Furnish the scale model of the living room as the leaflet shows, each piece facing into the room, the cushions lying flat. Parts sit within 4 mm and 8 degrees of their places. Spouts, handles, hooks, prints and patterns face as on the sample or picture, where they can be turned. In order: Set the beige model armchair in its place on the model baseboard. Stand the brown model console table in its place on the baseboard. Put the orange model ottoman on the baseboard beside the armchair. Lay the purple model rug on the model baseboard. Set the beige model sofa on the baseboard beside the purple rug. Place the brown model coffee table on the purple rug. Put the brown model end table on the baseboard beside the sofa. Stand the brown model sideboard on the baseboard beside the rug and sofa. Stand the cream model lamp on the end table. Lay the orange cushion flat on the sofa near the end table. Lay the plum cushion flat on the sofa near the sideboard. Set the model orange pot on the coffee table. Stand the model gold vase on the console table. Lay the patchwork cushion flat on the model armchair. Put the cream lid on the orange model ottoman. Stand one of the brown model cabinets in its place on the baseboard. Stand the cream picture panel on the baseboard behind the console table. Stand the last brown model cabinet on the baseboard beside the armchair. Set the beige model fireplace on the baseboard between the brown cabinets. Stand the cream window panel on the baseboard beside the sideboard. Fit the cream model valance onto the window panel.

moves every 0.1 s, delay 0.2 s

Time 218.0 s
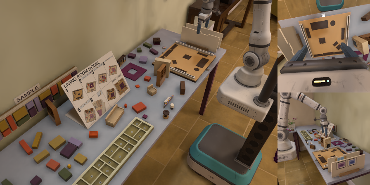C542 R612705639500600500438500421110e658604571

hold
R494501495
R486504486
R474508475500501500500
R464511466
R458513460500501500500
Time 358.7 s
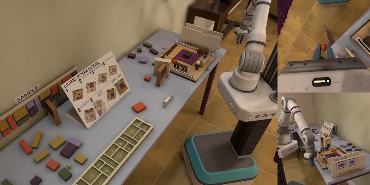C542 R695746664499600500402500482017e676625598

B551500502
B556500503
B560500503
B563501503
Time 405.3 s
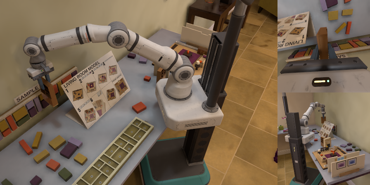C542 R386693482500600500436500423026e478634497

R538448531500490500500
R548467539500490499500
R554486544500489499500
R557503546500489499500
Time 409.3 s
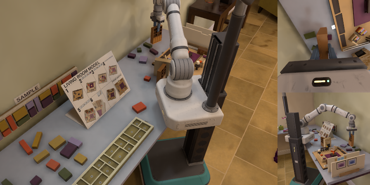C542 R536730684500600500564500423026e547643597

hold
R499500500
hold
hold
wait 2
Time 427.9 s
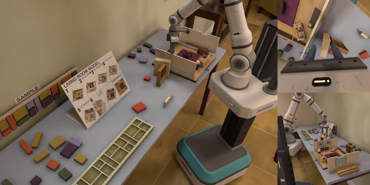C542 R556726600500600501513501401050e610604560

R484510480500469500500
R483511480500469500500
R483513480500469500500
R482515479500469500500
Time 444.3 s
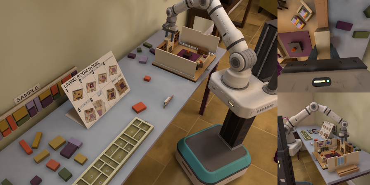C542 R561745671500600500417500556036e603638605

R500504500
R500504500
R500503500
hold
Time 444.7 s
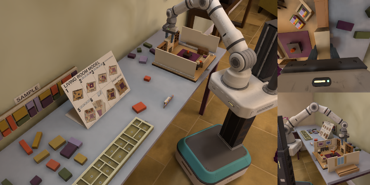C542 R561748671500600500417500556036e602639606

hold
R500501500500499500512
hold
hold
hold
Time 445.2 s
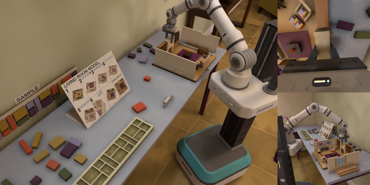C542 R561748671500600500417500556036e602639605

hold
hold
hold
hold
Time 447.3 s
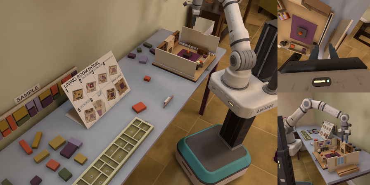C542 R613723695499600499523501597032e631631611

R534530516501524500500
R521530509500516500500
R510525505500509500500
R503514501
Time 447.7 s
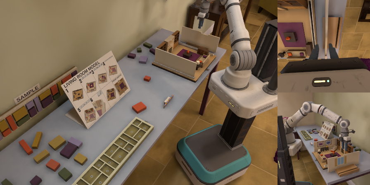C542 R626732701499600500552501585032e637637616

hold
hold
hold
hold
hold
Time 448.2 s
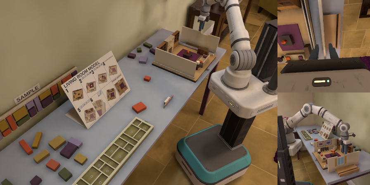C542 R628737702500600500556500583032e638640619

R500504500
R501509499
R501515499
R500518499
R500520500
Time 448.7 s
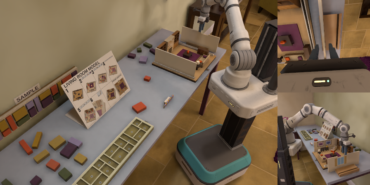C542 R628740702500600500556500583032e638641619

R500520500
R500519500
R500516500
R500513499
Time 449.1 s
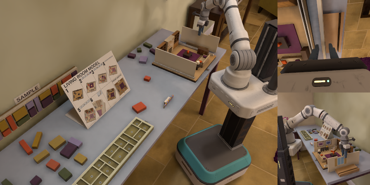C542 R628748702500600500556500583032e638645621

R500511500
R500506500
hold
hold
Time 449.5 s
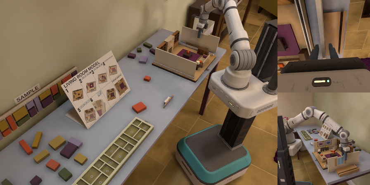C542 R628753702500600500556500583032e637648623

R500500500500500499468
R500500500
hold
hold
hold
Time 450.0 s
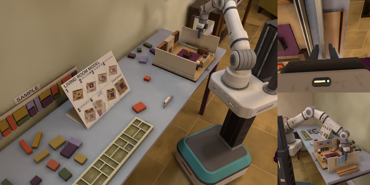C542 R628754702500600500556500583027e637648623

hold
hold
hold
hold
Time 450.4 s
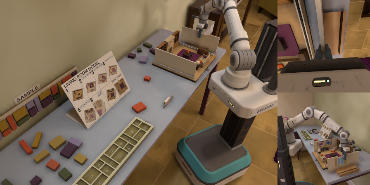C542 R628753702500600500556500583008e637648623

hold
R500488500
R500474500
R499456500
R499445499
R498438499
R498439497
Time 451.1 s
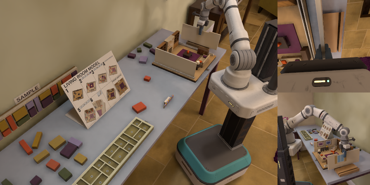C542 R628744702501600500556500583007e637643620

R496450495500496500500
R496463494500491500500
R496478495500485500500
R497487496500479500500
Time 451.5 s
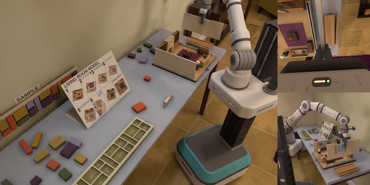C542 R627721701500600500555500584007e638633613

R497493496500476500500
R497495496500476500500
R497496496500476500500
R497496495500476500500
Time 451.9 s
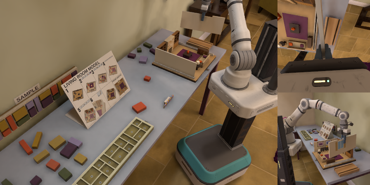C542 R626714698501600500526500597007e637629610

R497498495500476501500
R496499495500476501500
R497501495500476500500
R497501495500476500500
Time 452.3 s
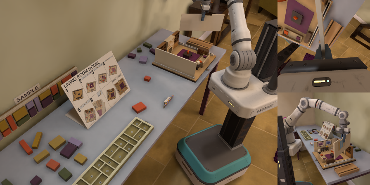C542 R624714697500600500491500600007e637627609

R497502496500476500500
R497502497500476500500
R497503497500476500500
R498502496500477500500
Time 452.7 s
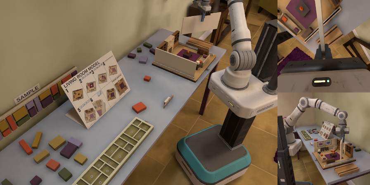C542 R623714695500600501458500591007e636626608

R498502496500477500500
R498502496500476500500
R498503497499476500500
R498503497499476500500
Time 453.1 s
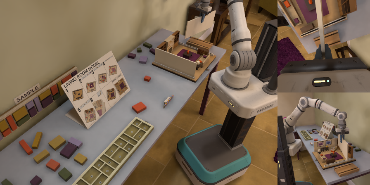C542 R622716694500600501430500571007e636626607

R498504497500476500500
R498503497500476500500
R498503497500476500500
R498503497500476500500
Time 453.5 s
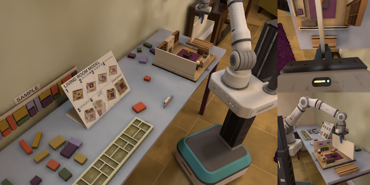C542 R621717693500600500412500547007e635626607

R498504497500476500500
R498503497500476500500
R498504497500476500500
R498504497500476500500
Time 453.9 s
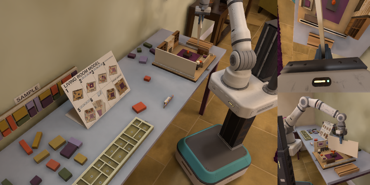C542 R621719691500600500401500514007e635625607

R498503497500476500500
R498503498500476500500
R498504498500476500500
R499505497499476500500
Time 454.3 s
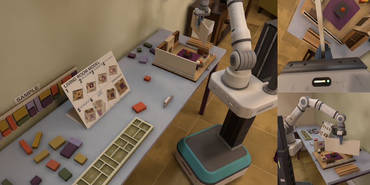C542 R620721690500600500402500479007e634625607

R499505497500476500500
R498505497500476500500
R498505497500476500500
R498507497500477500500
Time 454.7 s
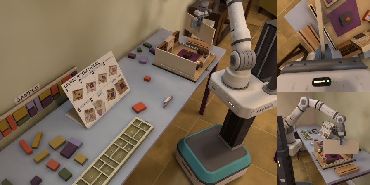C542 R619723690500600500415500447007e634626607

R498511497500480500500
R497517495500484500500
R496529494500491500500
R496539494
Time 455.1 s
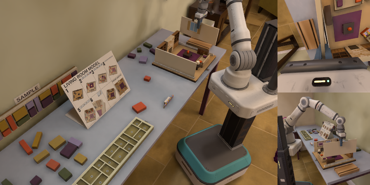C542 R619727688500600500437500423007e634626607

R497538496
R499528497
R500514499
hold
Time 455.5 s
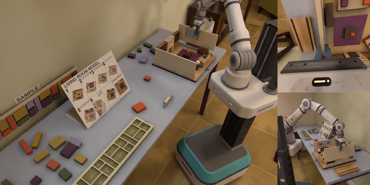C542 R617741686500600500443500418007e632631611

R500499500
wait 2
R500501500500500501500
R499503501
R500505501
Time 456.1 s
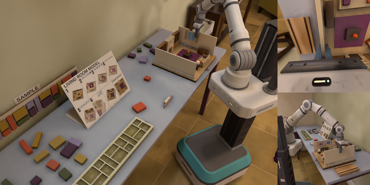C542 R617745686500600500443500418007e632632612

R500505501500499500500
R500505500
R500505500
R500505499
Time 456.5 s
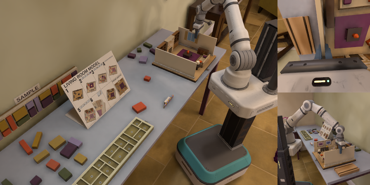C542 R617747687499600500444500417007e632634613

R500505499
R500505500
R500506500
R500506500
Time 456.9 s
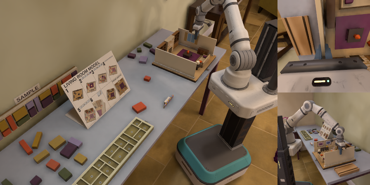C542 R617749687499600500444500417007e632635614

R500506499
R500506499
R500505499
hold
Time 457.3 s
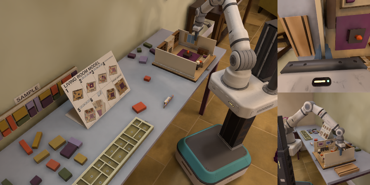C542 R617752687499600500444500417008e631636615

hold
R500503500499500500512
R500501500
R500500500
hold
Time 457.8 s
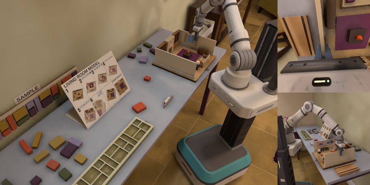C542 R617752686499600500444499417015e631636615

hold
hold
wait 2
R500488500
R500473499500500500525
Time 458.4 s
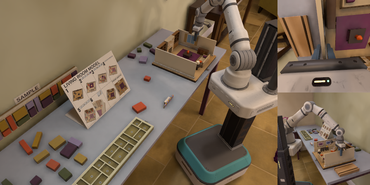C542 R617752687499600500444499417020e631636615

R499456497
R497446494
R494441489500497500500
R491441481500494500500
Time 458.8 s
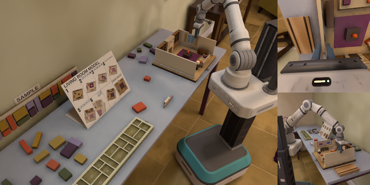C542 R617739686499600500444500417025e632628609

R485449468500490500500
R480461457500488500500
R477479448499487500500
R475495443499486500500
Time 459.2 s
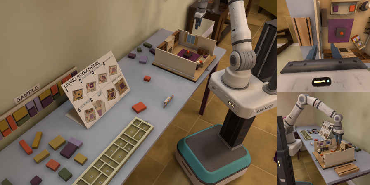C542 R612717676499600501452500412045e632614594

R474509442499485500500
R474515442500484500500
R475519443500483500500
R475519443499483500500
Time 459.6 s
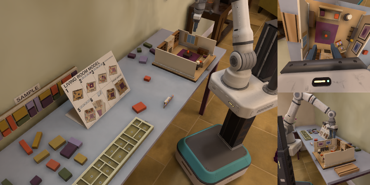C542 R603715656499600500468500405045e630607582

R475519443499482500500
R475519443499482500500
R475519443500481500500
R475519443500481500500
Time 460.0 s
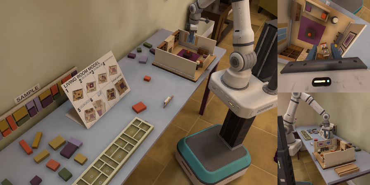C542 R593723633500600500492500400045e626603572

R474519443500481500500
R475519443499481501500
R475519444499481501500
R475519444499482500500
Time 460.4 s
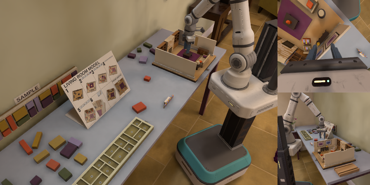C542 R581732606500600501523500403045e619601562

R474520443500482500500
R474520443500482500500
R475519443499482500500
R475519444499483500500
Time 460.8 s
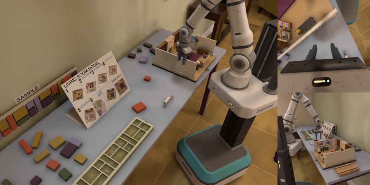C542 R571740583500600501547500412045e610602556

R474520444499484501500
R473521444499484501500
R474523444499485501500
R475526446500487500500
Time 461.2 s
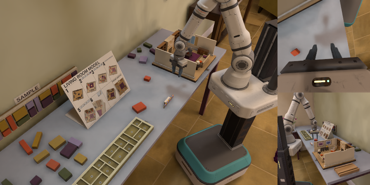C542 R561748560500600500567500426045e597607547

R477529450500488500500
R479531457499490500500
R486530471499493501500
R492525485499496501500
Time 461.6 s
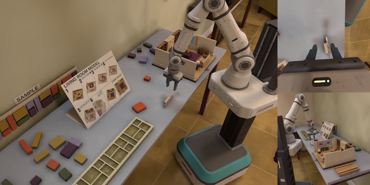C542 R553757540500600501579500438045e587613538

R496515495
R498506499500499500500
hold
hold
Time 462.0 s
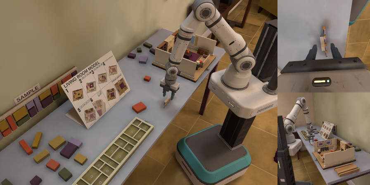C542 R549767532500600500583500444045e577621533

R500503500
R500508499
R500514499
R499518499
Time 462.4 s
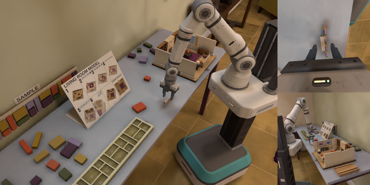C542 R549768532500600500583500445045e576622533

R500518500
R500514500
R500508500
hold
